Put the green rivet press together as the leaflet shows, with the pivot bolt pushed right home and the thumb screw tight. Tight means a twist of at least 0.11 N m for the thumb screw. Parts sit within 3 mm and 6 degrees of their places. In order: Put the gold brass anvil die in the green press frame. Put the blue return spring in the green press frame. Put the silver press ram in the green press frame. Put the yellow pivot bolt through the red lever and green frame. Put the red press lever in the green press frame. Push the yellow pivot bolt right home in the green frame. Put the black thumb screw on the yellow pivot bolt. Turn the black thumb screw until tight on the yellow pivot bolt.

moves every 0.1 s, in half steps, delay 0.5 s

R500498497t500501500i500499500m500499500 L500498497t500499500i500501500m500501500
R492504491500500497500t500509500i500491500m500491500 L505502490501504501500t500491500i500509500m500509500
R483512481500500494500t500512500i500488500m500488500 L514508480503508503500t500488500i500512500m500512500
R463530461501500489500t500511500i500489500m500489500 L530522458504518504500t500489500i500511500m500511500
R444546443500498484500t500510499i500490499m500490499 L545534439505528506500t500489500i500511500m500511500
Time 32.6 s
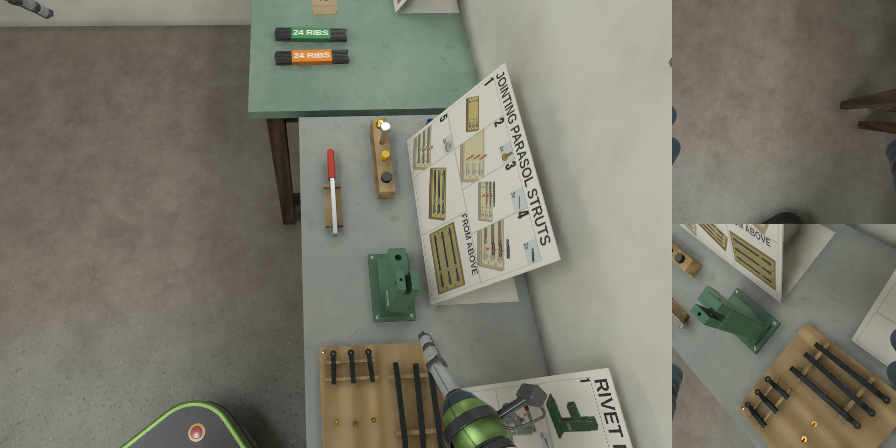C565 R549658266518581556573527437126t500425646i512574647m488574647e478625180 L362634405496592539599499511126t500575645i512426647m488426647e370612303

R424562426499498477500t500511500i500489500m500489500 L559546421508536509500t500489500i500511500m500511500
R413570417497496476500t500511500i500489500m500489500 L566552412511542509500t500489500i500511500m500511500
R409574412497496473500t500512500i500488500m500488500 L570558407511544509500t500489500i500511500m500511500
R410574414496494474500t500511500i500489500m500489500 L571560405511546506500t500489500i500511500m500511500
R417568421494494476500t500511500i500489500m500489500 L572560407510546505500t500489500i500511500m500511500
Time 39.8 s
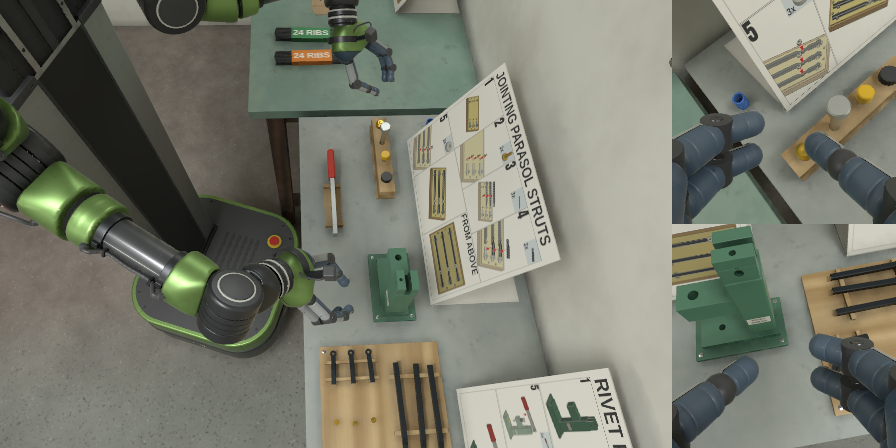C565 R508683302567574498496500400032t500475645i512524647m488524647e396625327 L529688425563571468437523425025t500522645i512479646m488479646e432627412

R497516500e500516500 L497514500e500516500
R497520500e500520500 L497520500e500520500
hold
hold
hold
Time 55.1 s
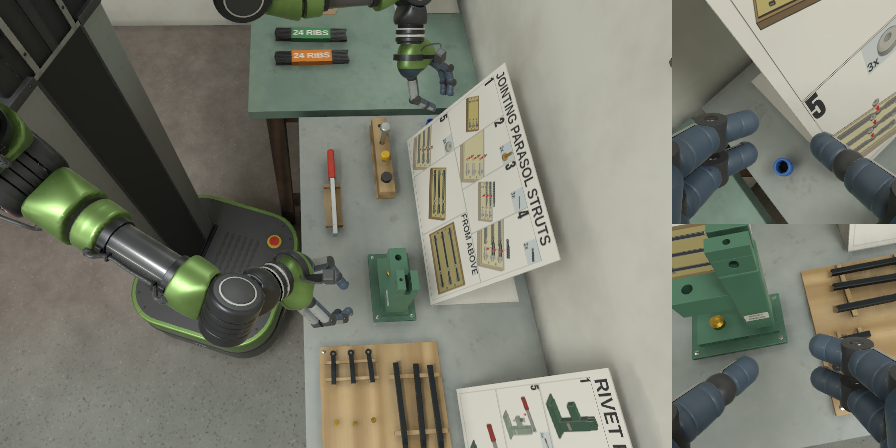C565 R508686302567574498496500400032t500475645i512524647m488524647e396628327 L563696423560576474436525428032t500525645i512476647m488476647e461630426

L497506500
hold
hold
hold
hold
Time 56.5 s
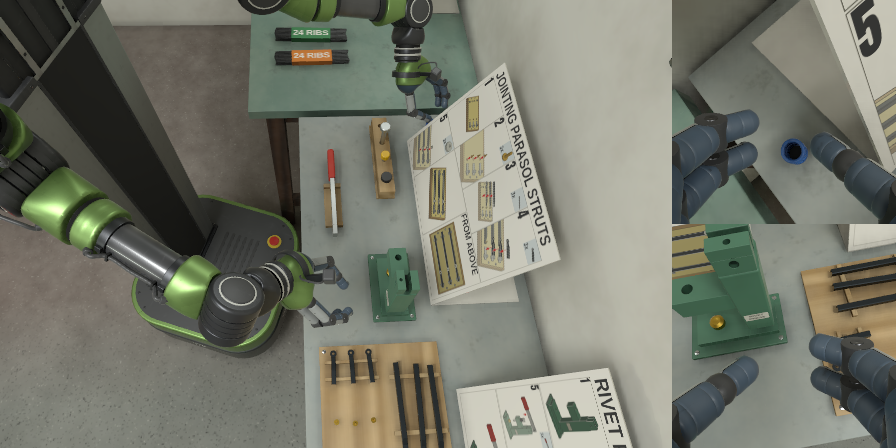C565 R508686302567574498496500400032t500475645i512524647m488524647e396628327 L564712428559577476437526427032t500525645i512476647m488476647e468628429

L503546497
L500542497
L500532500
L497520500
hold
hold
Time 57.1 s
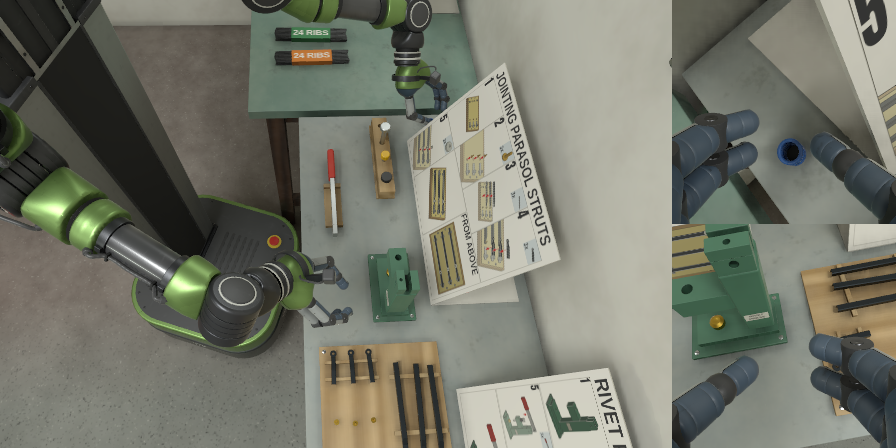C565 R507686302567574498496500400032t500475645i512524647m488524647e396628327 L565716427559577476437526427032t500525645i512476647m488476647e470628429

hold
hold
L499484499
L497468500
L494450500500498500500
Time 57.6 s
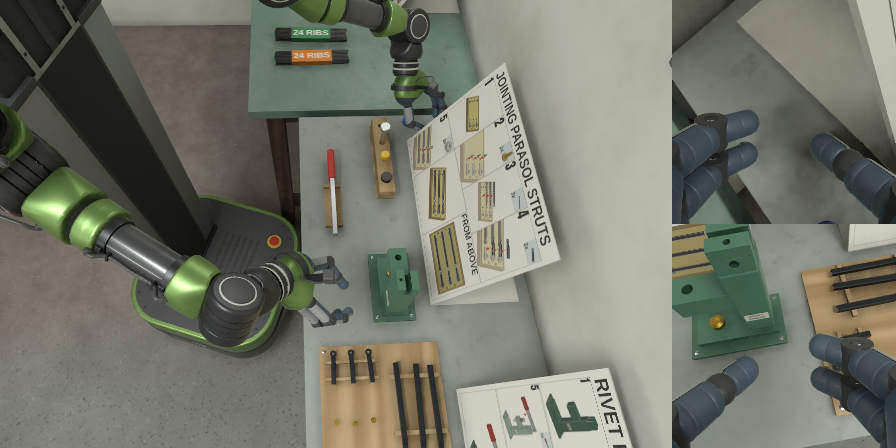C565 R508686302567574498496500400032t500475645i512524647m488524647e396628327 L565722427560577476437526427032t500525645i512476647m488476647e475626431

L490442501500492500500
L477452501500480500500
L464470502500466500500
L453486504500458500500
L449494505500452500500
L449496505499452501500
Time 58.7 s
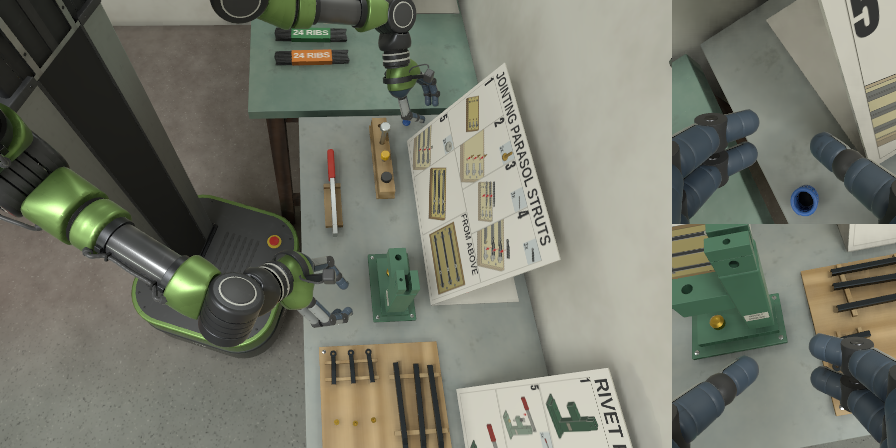C565 R507686302567574498496500400032t500475645i512524647m488524647e396628327 L558713428563577490454526415032t500525645i512476647m488476647e456630424

hold
hold
hold
L499498501
hold
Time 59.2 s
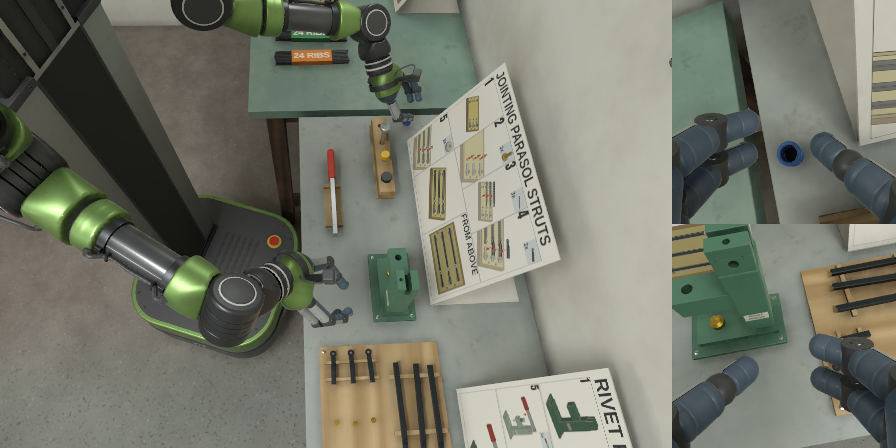C565 R507686302567574498496500400032t500475645i512524647m488524647e396628327 L550712429562578507479525405032t500525645i512476647m488476647e443631420

L499500501
L501512501
L504526502
L506540500
L506546500
L504542502
L500532500
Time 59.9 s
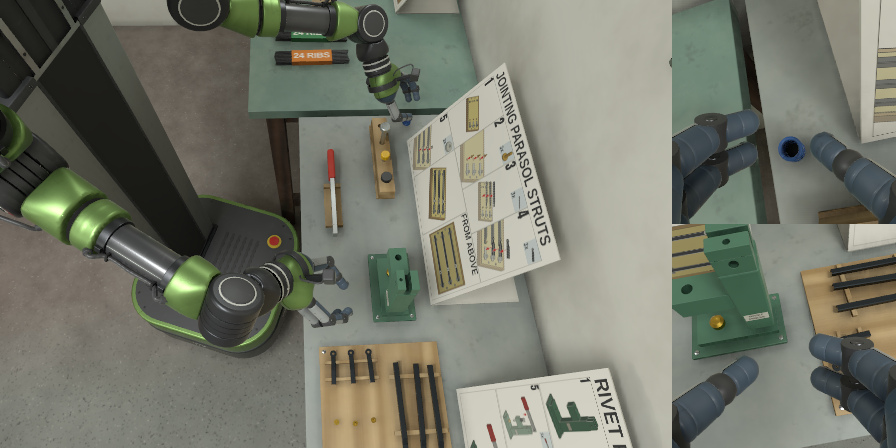C565 R507686302567574498496500400032t500475645i512524647m488524647e396628327 L550712430562578509481525405032t500525645i512476647m488476647e442631420

L499518501
hold
hold
hold
Lt500496500i500504500m500505500
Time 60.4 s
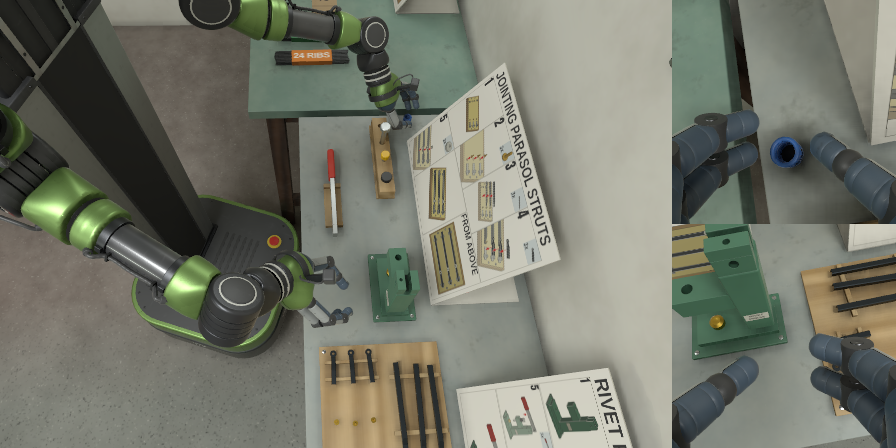C565 R508686302567574498496500400032t500475645i512524647m488524647e396628327 L551721430562578509481525405032t500525645i512476647m488476647e446631421

Lt500495500i500505500m500506499
Li500505500m500506499
Lt500495500i500505500m500506500
Lt500495500i500505500
Li500505500m500505500
Lt500495500i500505500m500506500
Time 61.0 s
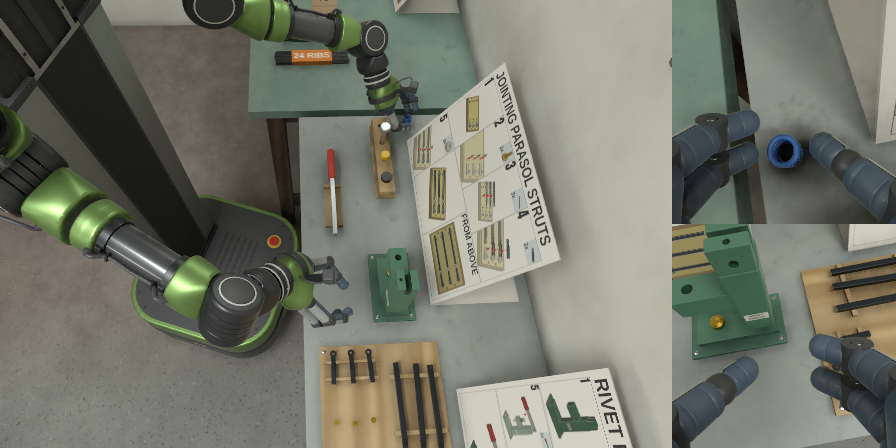C565 R507686302567574498496500400032t500475645i512524647m488524647e396628327 L551722430562578509481525405029t500524645i512477647m488478647e448631422

Lt500501500i500505500m500501500
Lt500501500i500505500
Li500505500
Li500505500
Li500505500
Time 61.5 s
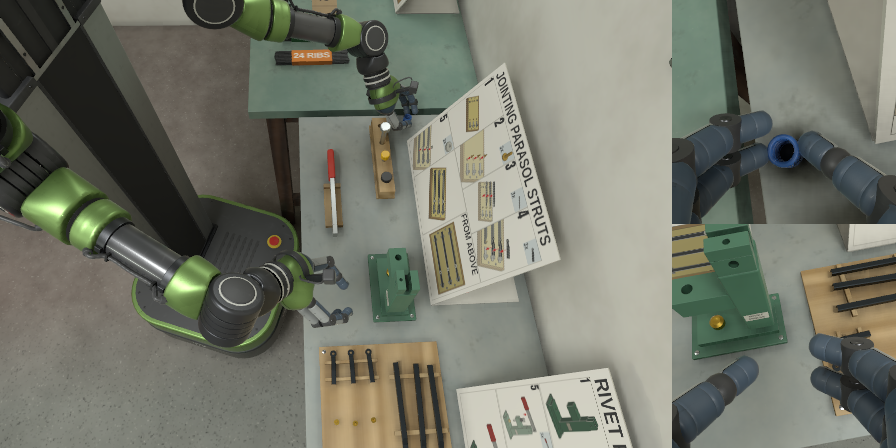C565 R508686302567574498496500400032t500475645i512524647m488524647e396628327 L551722430562578509481525405016t500518646i512485647m488484647e448631422

Lt500499500i500501500m500503499
Lt500495498i500502498m500505498
Lt500492497i500503497m500507497
Lt500491496i500505497m500508497
Lt500492497
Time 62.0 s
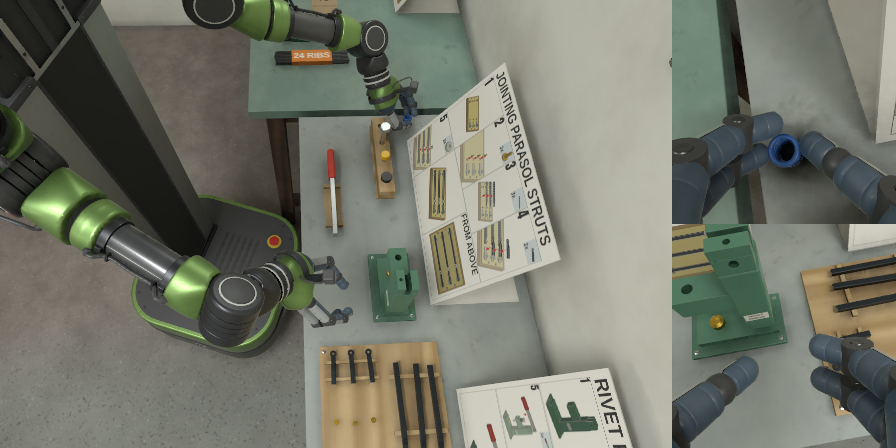C565 R508686302567574498496500400032t500475645i512524647m488524647e396628327 L551722430562578509481525405014t500519646i512492647m488484647e448631422

Lt500494498i500502500m500509497
Lm500510497
hold
hold
R503500500502492493500 L499484499
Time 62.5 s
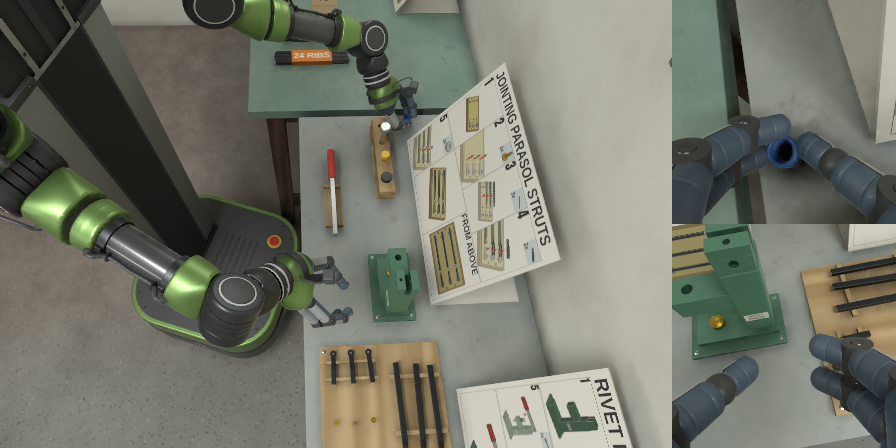C565 R508686302567574498496500400032t500475645i512524647m488524647e396628327 L551722430562578509481525405008t500516644i512496644m488485647e448631422

R507500499502484485500 L499464499
R510502499504476478500 L499432499
R513504499506472473500 L497404497
R514504498506470471500 L494388481500506500500
R517504498506470471500 L488386460500512500500
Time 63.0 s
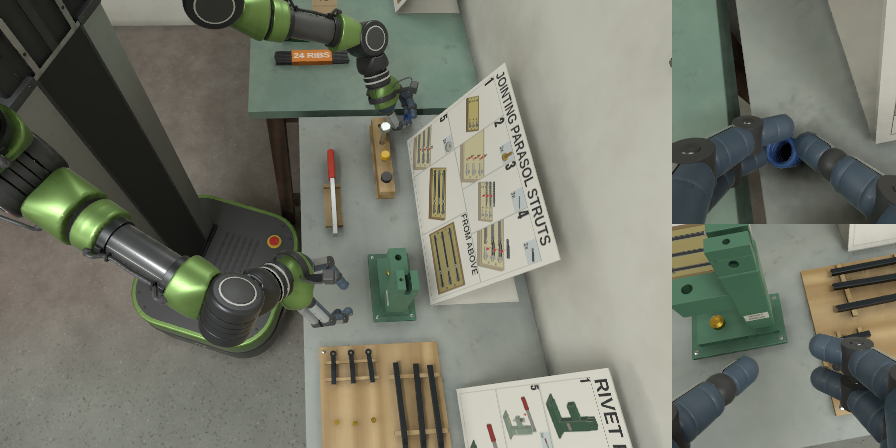C565 R508686302567574498497500400032t500475645i512524647m488524647e396628327 L551722430562578509481525405007t500515644i512497644m488484647e448631422

R517504498506468471500 L482408425500520500500
R517504498506468471500 L478434397500528500500
R517504498506468471500 L474458376500534500500
R517504498506470471500 L471470368500536500500
R516502500506474473500 L470476366499538499500
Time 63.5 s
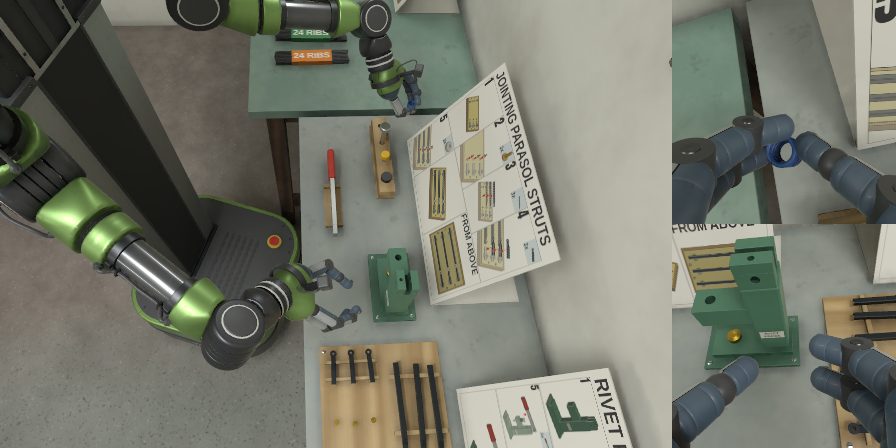C565 R511687302577562513514503401032t500475645i512524647m488524647e401629326 L551706428562578508480525405007t500515644i512497644m488484647e442631420

R511502501504478480500 L469478365499538499500
R506500500502486487500 L469478365497538500500t500495499m500511496
L469478365499538501500
L469478365499538501500
R499498501 L472478365499538499500
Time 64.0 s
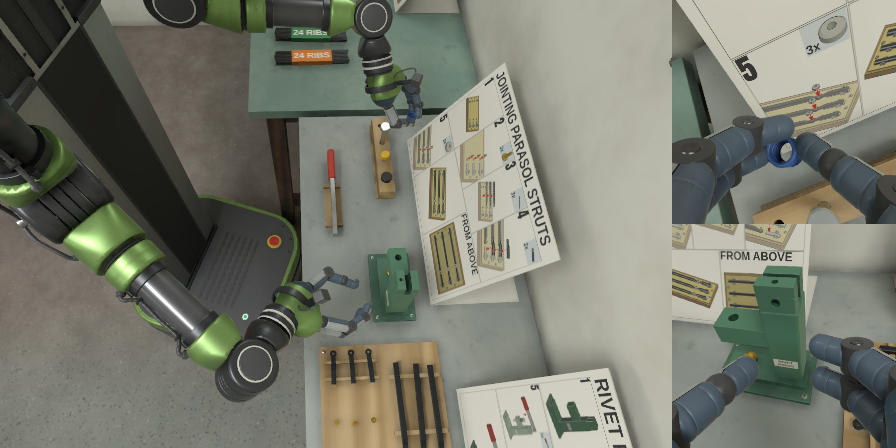C565 R515687302584544533536502407032t500475645i512524647m488524647e411631319 L546695406562578496461526412007t500515644i512497644m488484647e434630420

L472478365499538499500
L473478364497538500500
L475482362499536501500
L479488361499532501500
L486500363499524501500
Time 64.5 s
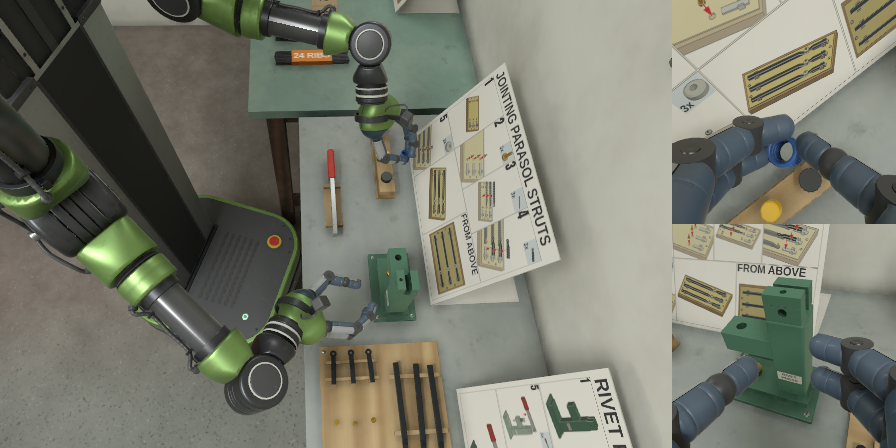C565 R516687303584537540543500410032t500475645i512524647m488524647e417631315 L540690378559578480440526425008t500516645i512497644m488485647e435630424

L493508368499516501500
L497516382
L501516401
L500514428
L500510452
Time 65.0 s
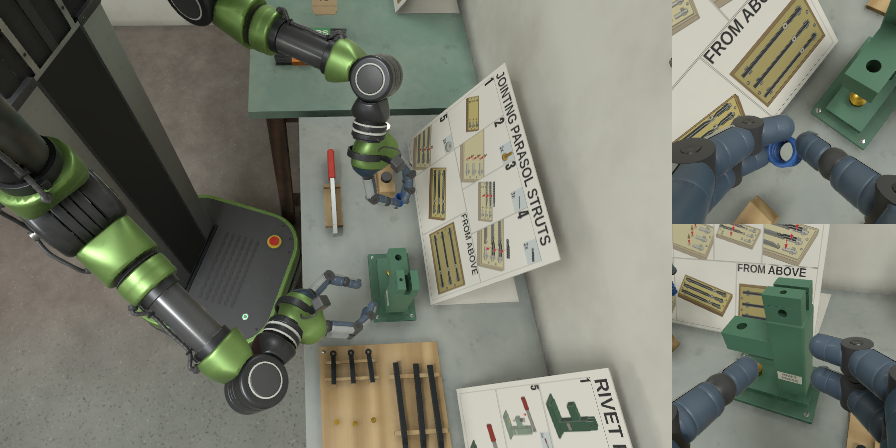C565 R516687303584537540543500410032t500475645i512524647m488524647e417631315 L536687350552578466423526441008t500516645i512497644m488485647e444631423

L499504474499502499500
hold
hold
hold
hold
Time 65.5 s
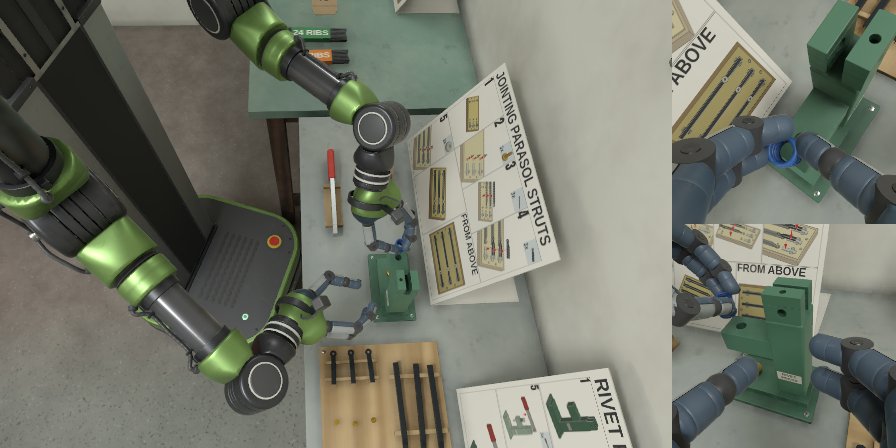C565 R516687302584537540543500410032t500475645i512524647m488524647e417631315 L535690329550578464421526445008t500516645i512497644m488485647e455630414

hold
L500500503
R497498503
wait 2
R499498501
hold
Lm500512495
L499500501
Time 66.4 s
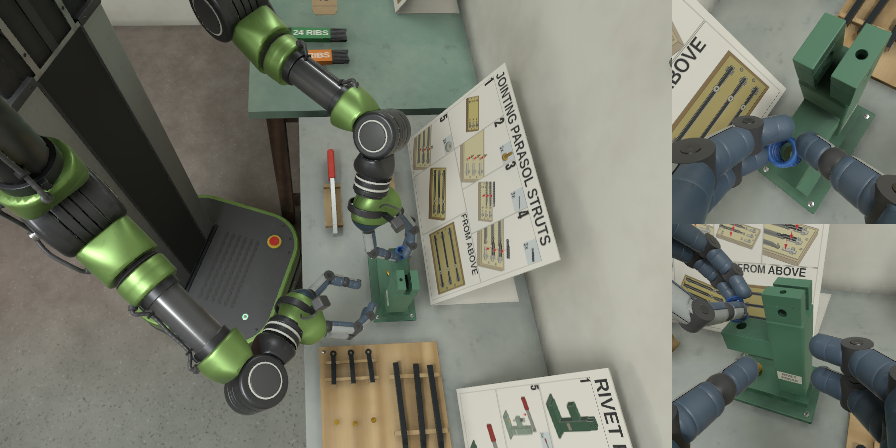C565 R516687303584537540543500410032t500475645i512524647m488524647e417631315 L536690326551578463420526445008t500516645i512497644m488485647e457630413

L499504501501500499500
L497510500506500498500
L497512500507500496500
L497512500
L499510501503498497500
L499508501
hold
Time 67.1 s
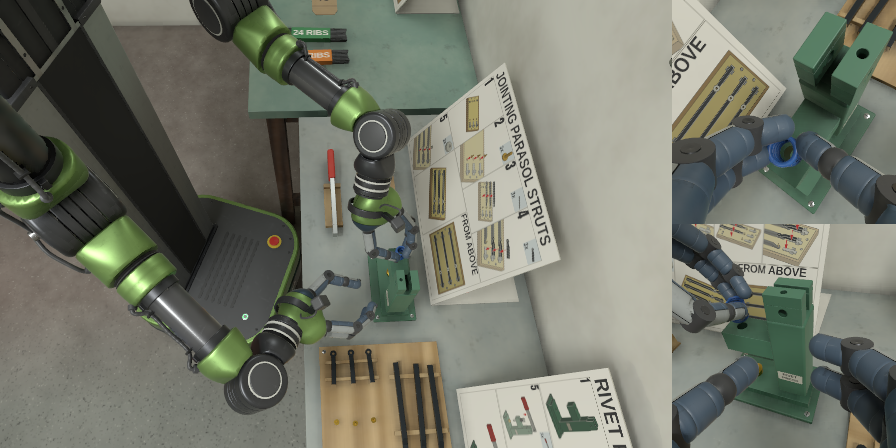C565 R516687303584537540543500410032t500475645i512524647m488524647e416631315 L536691326551578463420526445007t500516645i512497644m488485647e457630413

L499502501
hold
hold
Lt500496499i500501500m500508497
L499498501t500499500i500501500m500503499
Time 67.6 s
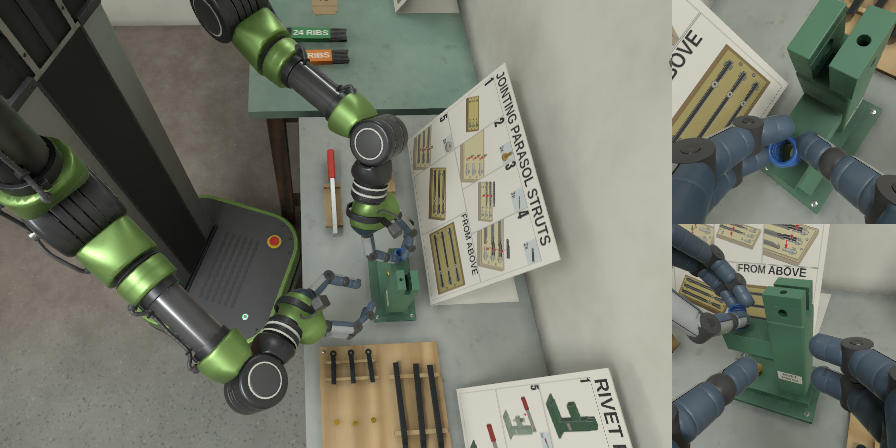C565 R516687303584537540543500410032t500475645i512524647m488524647e416631315 L536693326552578466421529446007t500516645i512497644m488485647e457630412

Lt500501500i500499500m500499500
Lt500502500i500497500m500498500
L499498501t500503500i500495500m500497500
Lt500504500i500494501m500496500
Lt500509500i500483502m500492500
Lt500506500i500483502m500494500
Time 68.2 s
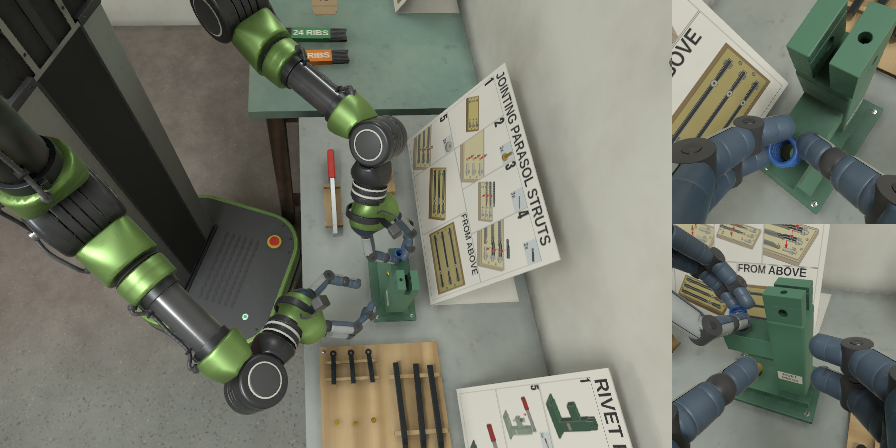C565 R516687303584537540543500410032t500475645i512524647m488524647e416631315 L536694326552578466421529446008t500516645i512498644m488485647e457630412

hold
hold
L499496501i500497500
L494486502i500498500
L493472507
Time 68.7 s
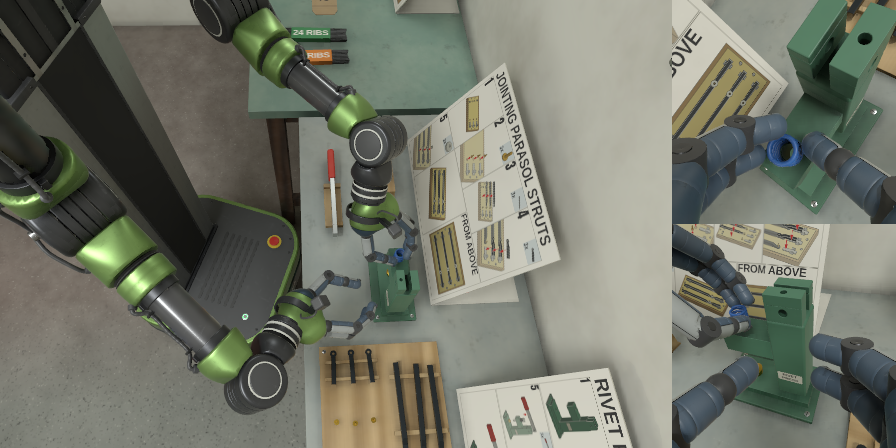C565 R516687303584537540543500410032t500475645i512524647m488524647e417631315 L536694326552578466421529446019t500521645i512491645m488480647e457630412

L487460519
L486454539499498501500
L488468574496492504500
L492484606493488507500
L495498630491486508500
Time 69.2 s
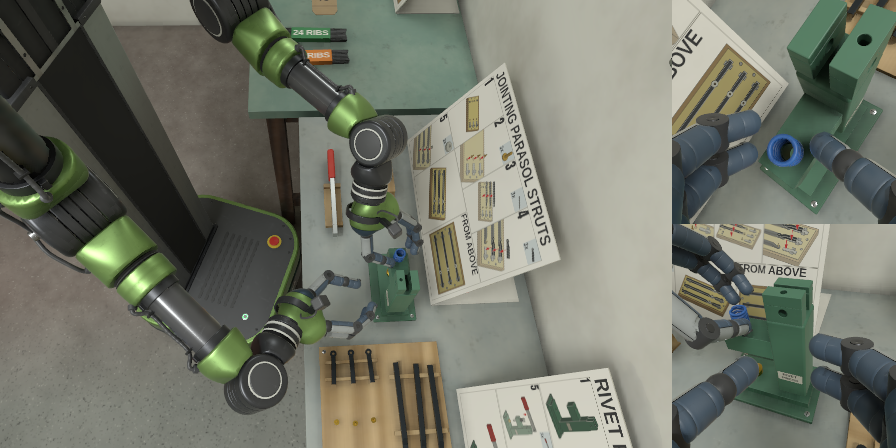C565 R516687303584537540543500410032t500475645i512524647m488524647e416631315 L536693326552578466421529446032t500525645i512477646m488476647e457630412

L494504638490486509500
L494506641490484509500
L495506640491484508500
L495506640493484507500
L495508640493486507500
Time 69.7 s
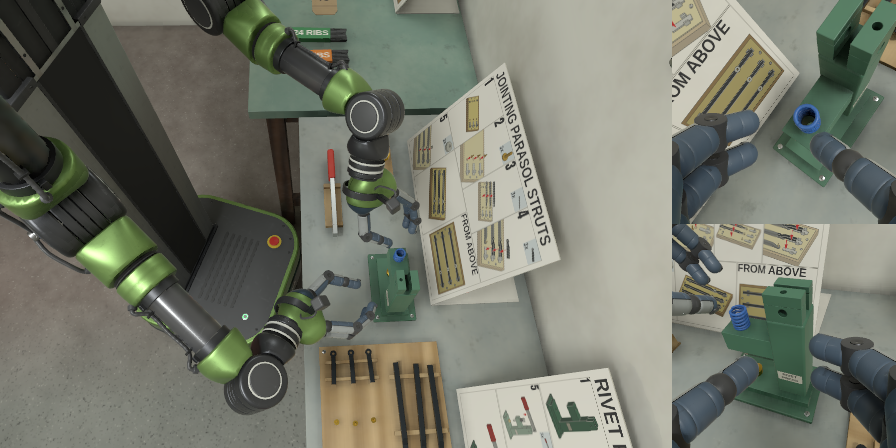C565 R516687303584537540543500410032t500475645i512524647m488524647e417631315 L533686336552579466422527443032t500525645i512476646m488476647e451631418

L495514640
L495518640499492501500
L496524637501496499500
L495528630503498497500
L494528614504500496500
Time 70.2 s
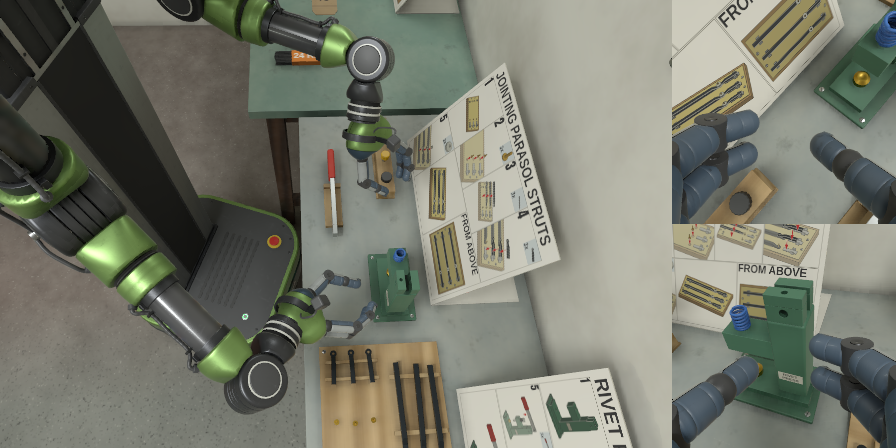C565 R516687303584537540543500410032t500475645i512524647m488524647e417631315 L533687365550579466427517434032t500525645i512476646m488476647e437630425

L494524596504500496500
L497518572506500498500
L498512549506500498500
L498508528
hold
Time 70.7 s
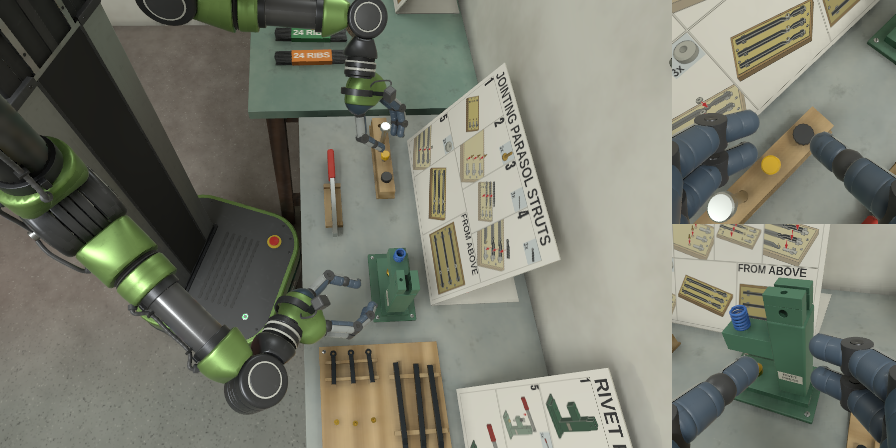C565 R516687303584537540543500410032t500475645i512524647m488524647e417631315 L532691393551579466430515430032t500525645i512476646m488476647e431630421

hold
hold
L499498501
hold
L501504501
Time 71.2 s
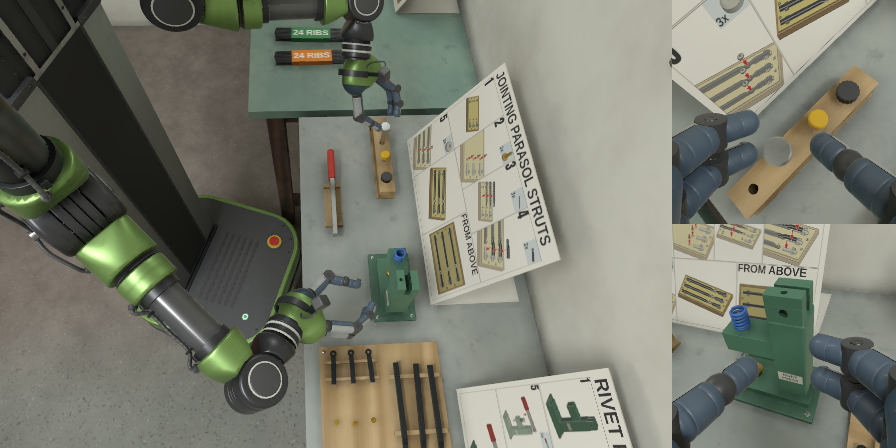C565 R516687303584537540543500410032t500475645i512524647m488524647e417631315 L531695407552579468430518430032t500525645i512476646m488476647e432630418

L506518500
L508530501499502499500
L508538501
L506538500
L503532500
L500522500
L497512500
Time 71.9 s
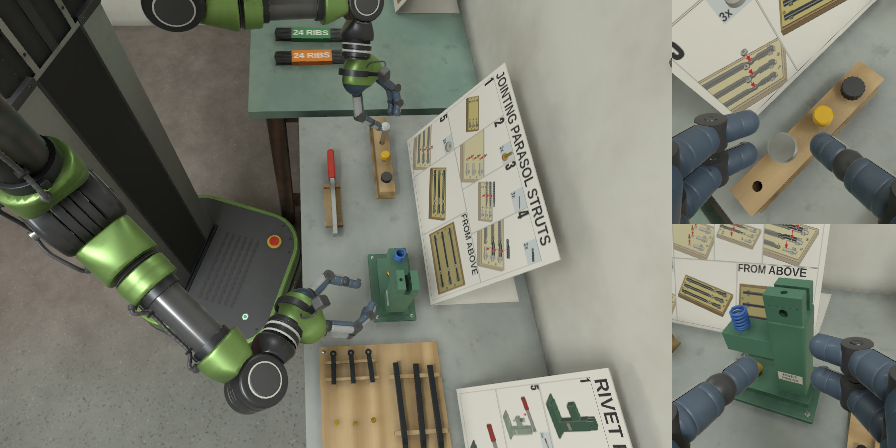C565 R516687303584537540543500410032t500475645i512524647m488524647e417631315 L532696408552579469431518430032t500525645i512476646m488476647e433630418

hold
hold
hold
Lt500496500i500504500m500505499
Lt500489500i500511500m500506499
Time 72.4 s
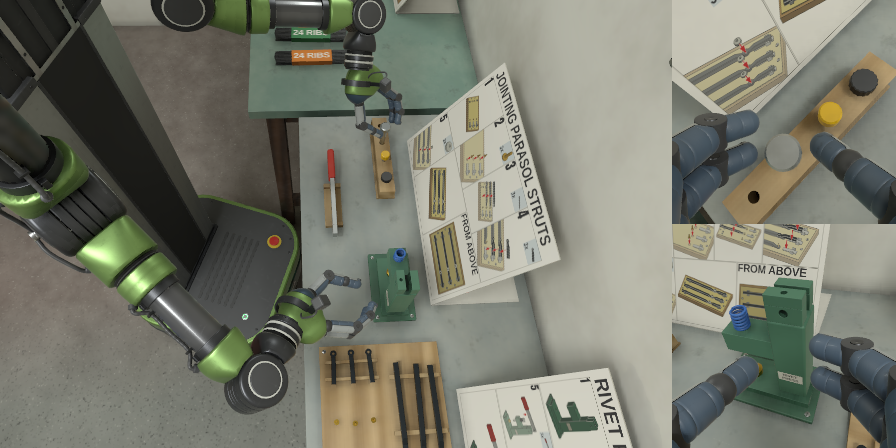C565 R516687303584537540543500410032t500475645i512524647m488524647e417631315 L533703408553579467430518431032t500525645i512476646m488476647e436630419

Lm500506500
Lt500495500i500505500m500505500
Lm500501500
Lt500497498i500501499m500504498
Lt500493497i500504498m500505498
Lt500492497i500505498m500507498
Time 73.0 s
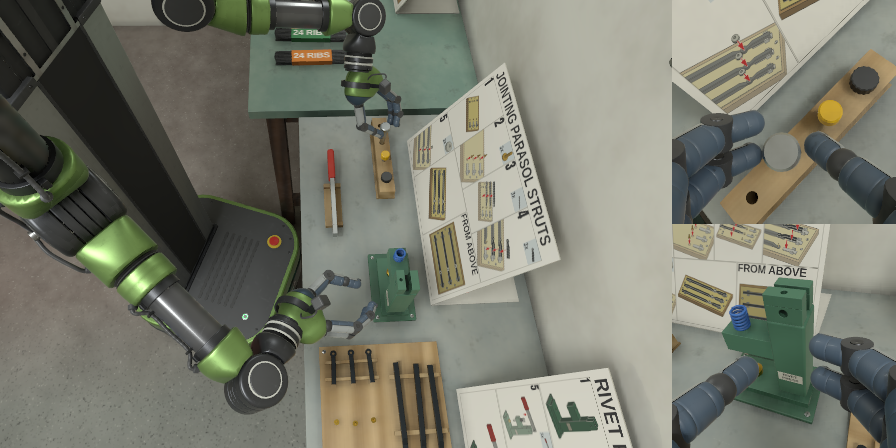C565 R516687303584537540543500410032t500475645i512524647m488524647e417631315 L533704407553579468430518431021t500519646i512482647m488480646e436630419

Lm500507498
Lm500508497
Li500502500m500509497
hold
hold
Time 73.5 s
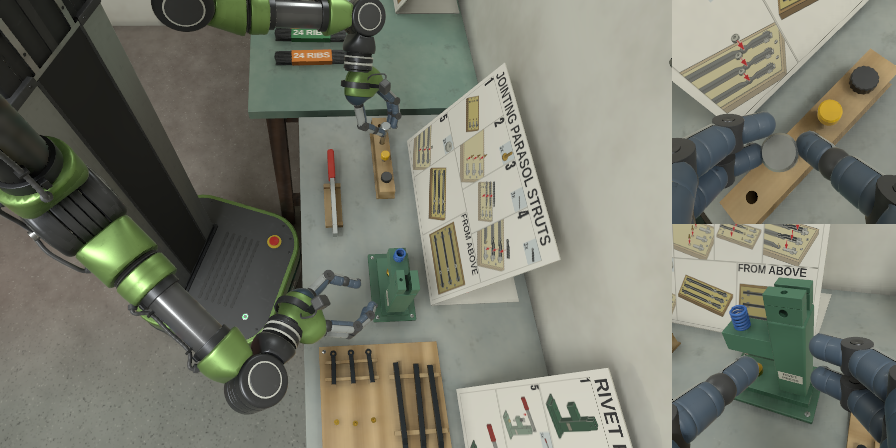C565 R516687303584537540543500410032t500475645i512524647m488524647e417631315 L533704407553579468430518431015t500516645i512487645m488481647e436630419

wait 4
L497480500
L497462500
L497440500
L499426499
L499414493
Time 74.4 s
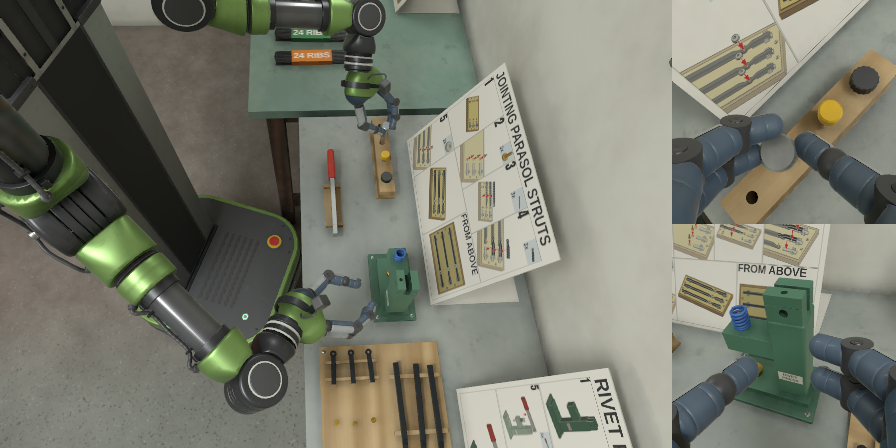C565 R516687303584537540543500410032t500475645i512524647m488524647e417631315 L533704407553579468430518431012t500515645i512491645m488481647e436630419

L498410480
L499418448500502500500
L500430412501504499500
L503442383501506499500
L501448365
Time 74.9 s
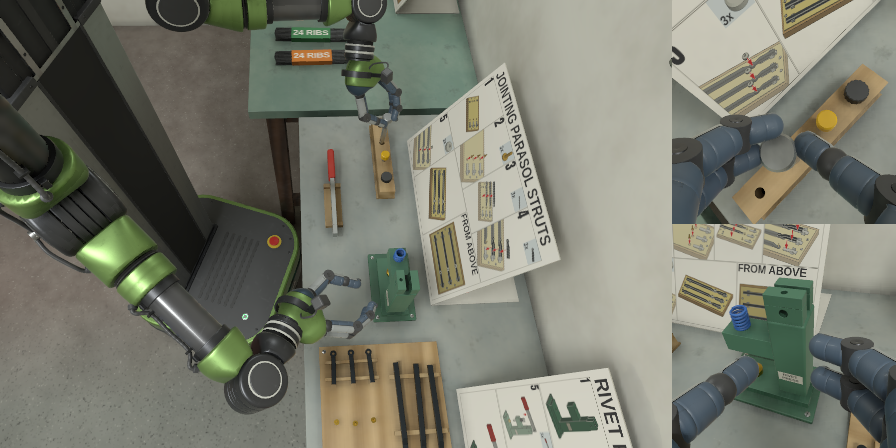C565 R516687303584537540543500410032t500475645i512524647m488524647e417631315 L533695407553579468430518431012t500515645i512491645m488481647e434630418

L502452360499506499500
L500454358499506499500
L500454358499508499500
L502456357499508499500
L501460356
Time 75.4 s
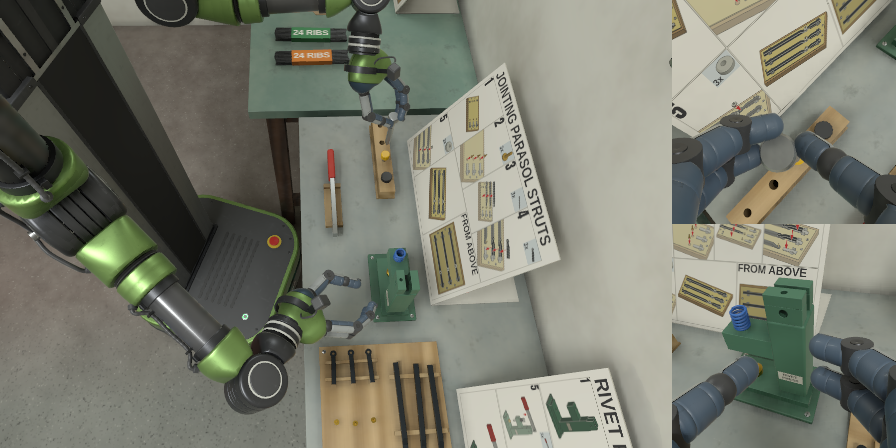C565 R516687303584537540543500410032t500475645i512524647m488524647e417631315 L534680393552579468429520433012t500515645i512491645m488481647e431630420

L502464354499506499500
L502474354m500510497
L503484359499504501500
L502494373
L501500392
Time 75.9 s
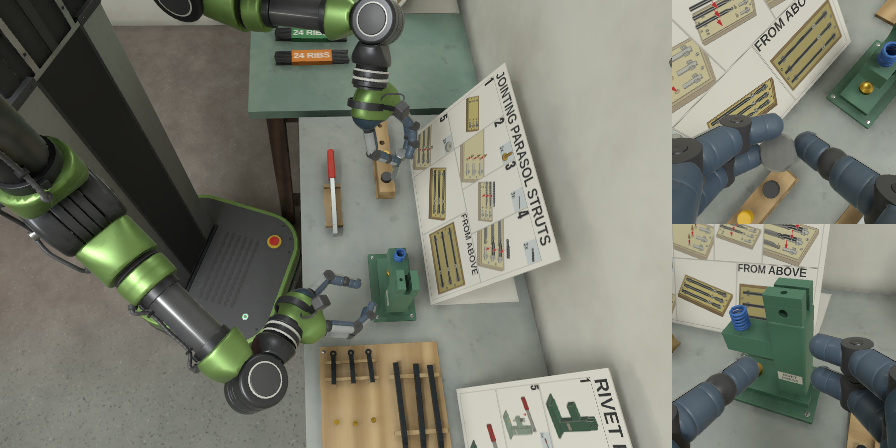C565 R516687303584537540543500410032t500475645i512524647m488524647e417631315 L535671364551579466426520436012t500515645i512491645m488481647e437630425

L501504419
L501504446
L499500472
L498498489
hold
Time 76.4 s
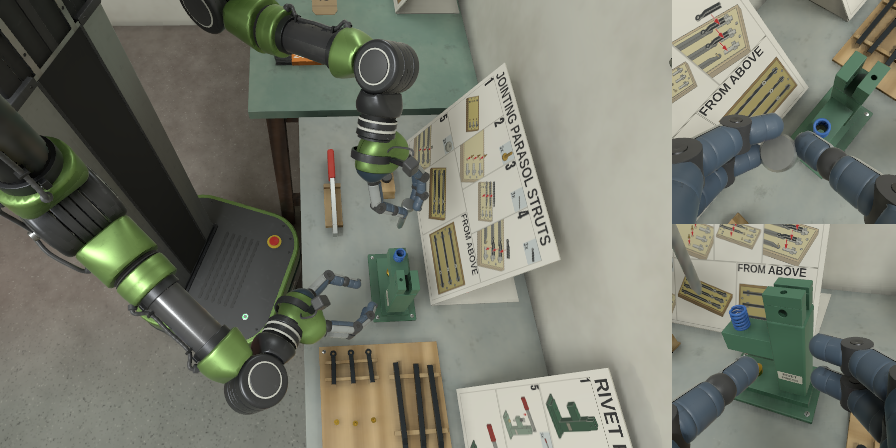C565 R516687303584537540543500410032t500475645i512524647m488524647e417631315 L535667335550579465425520437012t500515645i512491645m488481647e451631418

hold
hold
L500504500501500499500
L500510500503500497500
L499516499504500496500
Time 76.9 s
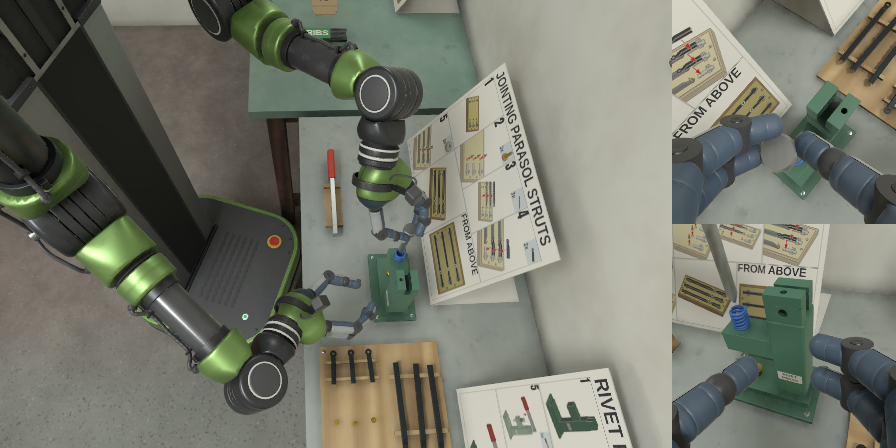C565 R516687303584537540543500410032t500475645i512524647m488524647e416631315 L536668326550579465425520437012t500515645i512491645m488481647e456630413

L500520500
L499524501
L499526501501500499500
L499528501
L497528503
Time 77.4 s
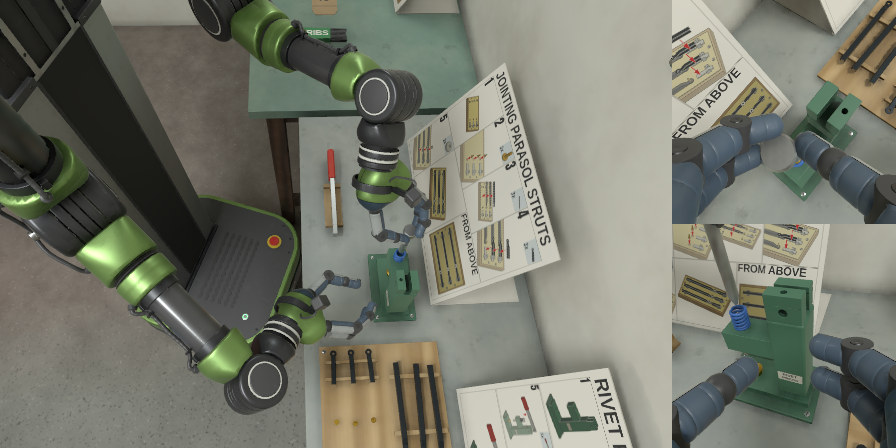C565 R516687303584537540543500410032t500475645i512524647m488524647e416631315 L536669326551579465425521438012t500515645i512491645m488481647e456630413

L497528503
L499528501
L499532501
L499536501
L499544501
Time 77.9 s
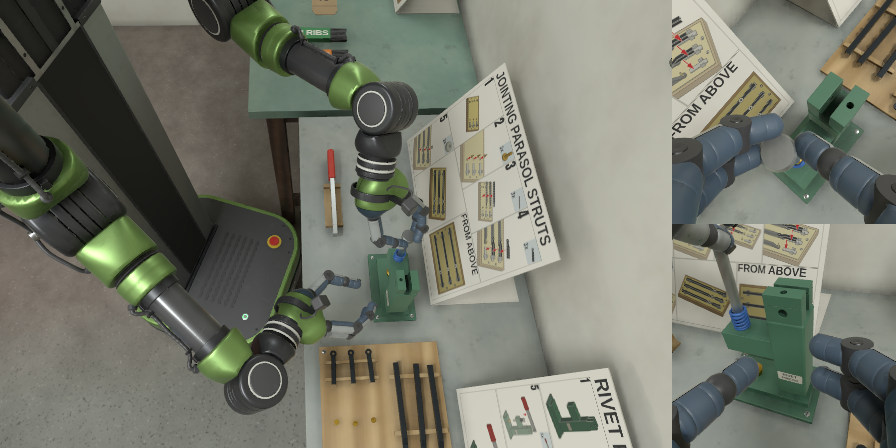C565 R516687303584537540543500410032t500475645i512524647m488524647e416631315 L536674326552579467425523438012t500515645i512491645m488481647e456630413

L499548501t500495499m500511496
L499548501
L499546501
L497536503
L497526503
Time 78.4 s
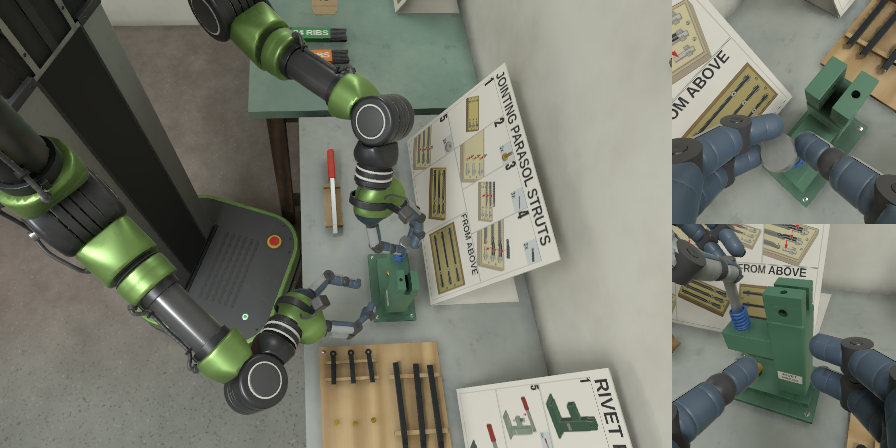C565 R516687303584537540543500410032t500475645i512524647m488524647e416631315 L536681326552579467425523438012t500515645i512491645m488481647e456630413

hold
L499506501
hold
hold
hold
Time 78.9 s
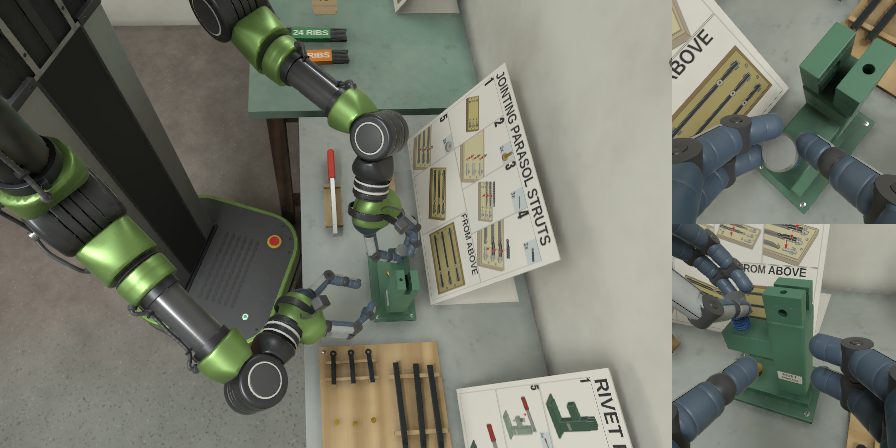C565 R516687303584537540543500410032t500475645i512524647m488524647e416631315 L536690326552579467425523438013t500516645i512491645m488481646e457630413

Rt500502500i500498500m500498500 L499496501t500497499m500505499
Rt500509497i500493498m500493498 L498492504t500501500m500501500
Rt500503499i500497499m500497499 L495476512t500502500i500498500m500499500
R498498504t500510497i500492498m500492498 L491464526499500501500t500503500i500497500m500497500
R499498517498504504500t500500501i500499500m500499500 L490468562494498502500t500503500i500495500m500496500
R501500537498510510500t500506499i500495499m500495499 L492484597493496504500t500507500i500490501m500493500
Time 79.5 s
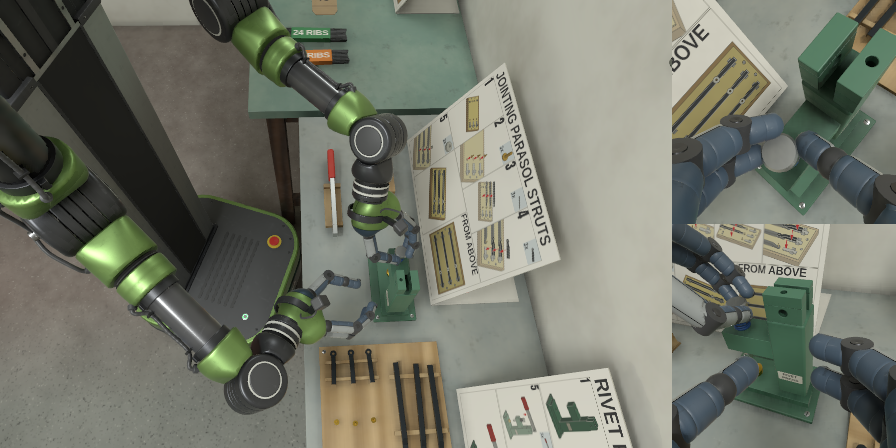C565 R516687303584537540543500410032t500475645i512524647m488524647e416631315 L536692326552579467425523438012t500516645i512491645m488481646e457630412

R502502565496518520500t500494502i500504501m500504501 L494500626491496505500i500489501m500496500
R503504588495524528500t500495502 L494506638490494506500i500491502m500499500
R503504604494528532500 L492512643490494506500i500494501
R505504608494532535500i500502501m500502501 L491516641490492506500
R503504609494532535500 L486522638491492505500
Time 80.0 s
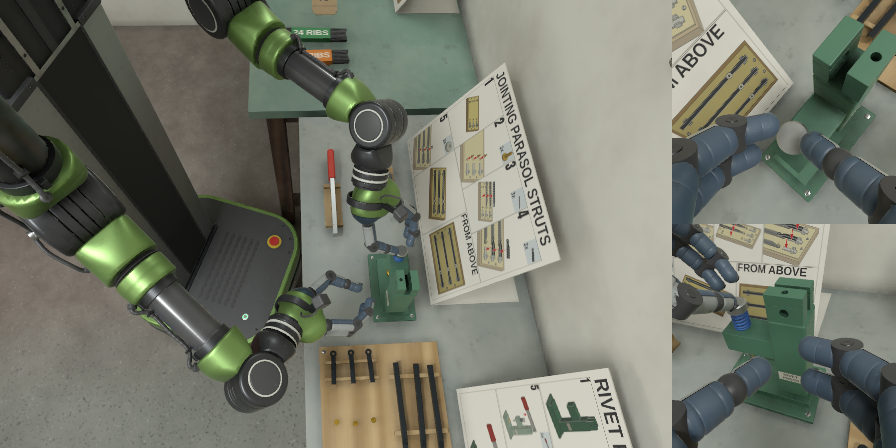C565 R516687304584538539542500409017t500483643i512517645m488517645e416631316 L535687331551579466425521437020t500519645i512488645m488478647e454630415

R505504608494532535500 L484524636493490504500
R506504609495532534500 L480530635496488504500
R507504611495532534500 L479530636496488504500
R510506611498532534500 L479532636496488504500
R513508609499532535500 L477534637496488504500
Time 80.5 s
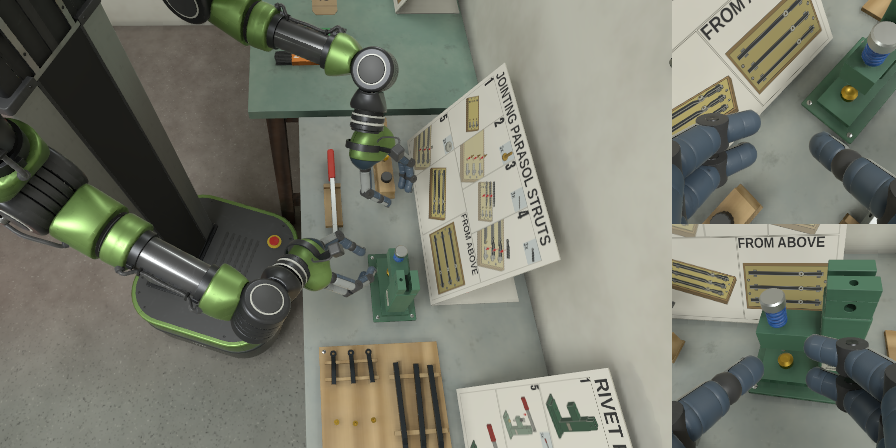C565 R517689322579557522525503403026t500478646i512521646m488521646e403630321 L534689359549579462427513433032t500525646i512477646m488476647e441631424

R517510607502532536500 L479534636497488505500
R520514605505532536500 L479534636497488505500
R525516601508532533500 L479532633497488505500
R528518598509532535500 L481532629497488505500
R530520594512532535500 L481528615497488505500
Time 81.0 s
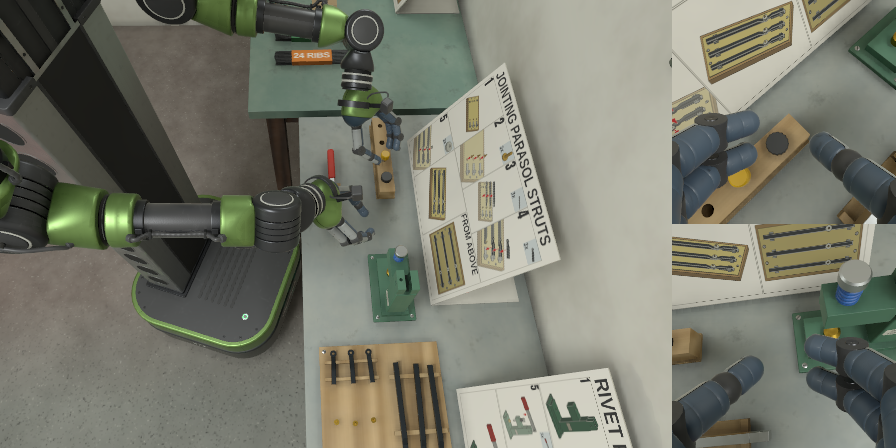C565 R518691343565576503502502400026t500478646i512521647m488521647e398629314 L530695387549578461431507428032t500525646i512476646m488476647e431630422

R531520593512532535500 L484524597498490504500
R531522590515532535500 L487518573
R531522590513532533500 L491512550500496503500
R533524588513532533500 L494506529
R533524588513530533500
